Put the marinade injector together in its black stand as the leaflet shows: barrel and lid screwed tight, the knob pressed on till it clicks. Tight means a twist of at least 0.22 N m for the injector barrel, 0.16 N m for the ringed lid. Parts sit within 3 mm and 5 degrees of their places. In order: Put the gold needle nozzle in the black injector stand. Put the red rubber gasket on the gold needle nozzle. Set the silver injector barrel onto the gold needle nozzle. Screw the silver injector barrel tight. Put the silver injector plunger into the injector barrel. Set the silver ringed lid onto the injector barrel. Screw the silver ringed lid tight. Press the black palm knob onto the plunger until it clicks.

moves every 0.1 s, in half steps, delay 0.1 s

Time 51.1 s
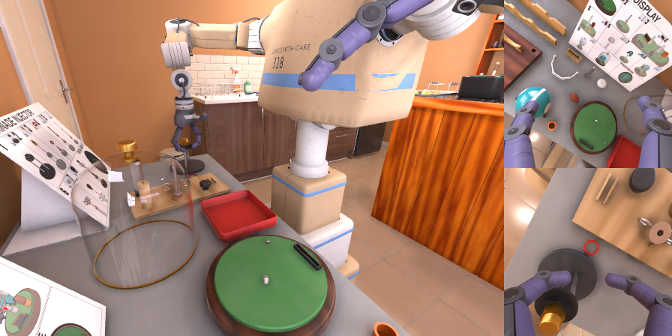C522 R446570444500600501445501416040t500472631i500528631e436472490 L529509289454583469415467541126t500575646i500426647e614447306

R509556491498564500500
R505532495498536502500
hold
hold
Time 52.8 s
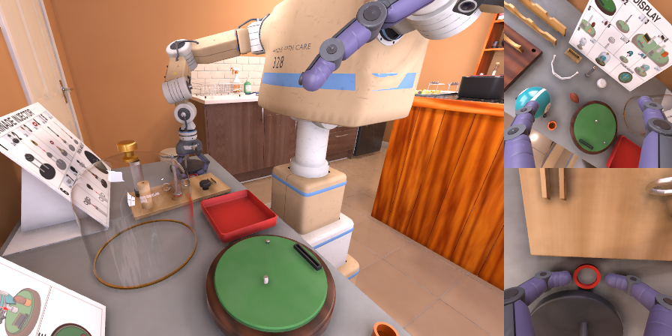C522 R446593442500600500418500443040t500472630i500528630e438490484 L529509289453583469415467541126t500575646i500426647e614447306

Rt500505500i500496501
hold
R503502504i500496501
Rt500502501i500496501
Rt500502501i500496501
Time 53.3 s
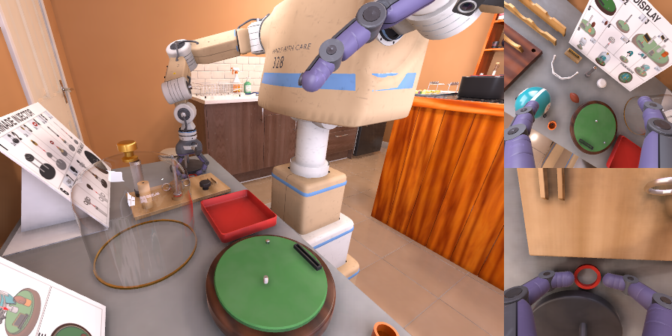C522 R446593442500600500418500443032t500476629i500525630e438490484 L529509289454583469415467541126t500575646i500426647e614447306

Ri500496501
Rt500502501i500500501
R502502502t500499500i500499500
Rt500501499i500496498
Rt500502499i500494498
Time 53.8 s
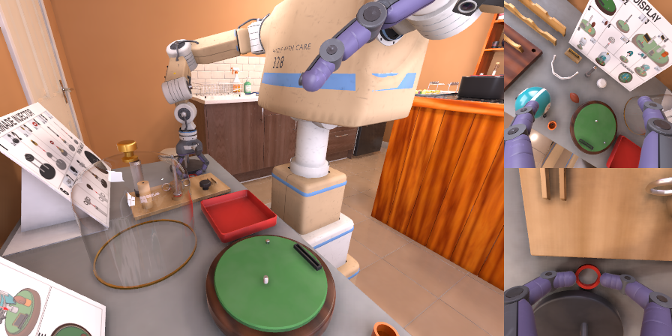C522 R447593442500600500418500443028t500478630i500522630e438490484 L529509289453583469415467541126t500575646i500426647e614447306

Ri500495499
hold
Rt500503500
Ri500498500
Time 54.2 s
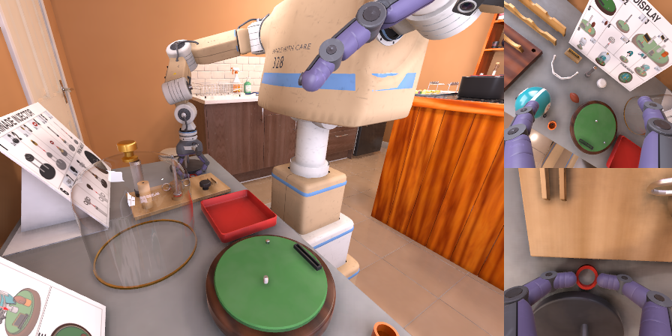C522 R447593442500600500418500443023t500479628i500518629e438491484 L529509289454583469415467541126t500575646i500426647e614447306

Ri500498500
Rt500502500i500497500
Rt500502500
Ri500497500
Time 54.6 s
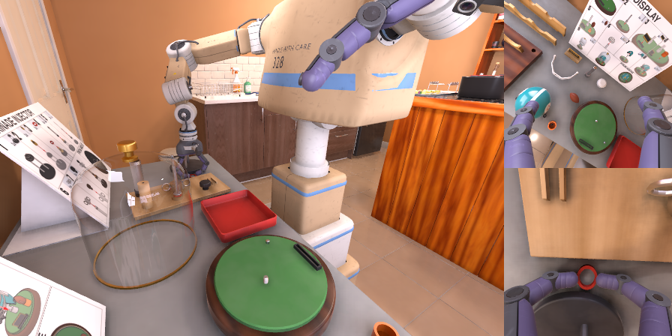C522 R447593442500600500418500443020t500480628i500517629e438491484 L529509289454583469415467541126t500575646i500426647e614447306

R502500502t500503500i500497500
hold
R502500502i500497499
hold
